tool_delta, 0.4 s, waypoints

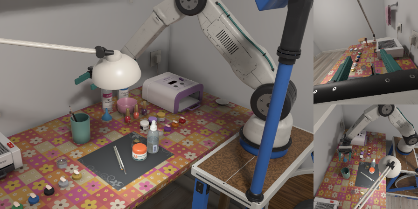R -245 497 1113, -54 10 -84, -84 1 54, 70. Camera 731, 2 46 89, 100 -4 0

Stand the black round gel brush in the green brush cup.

R506500494500500500500
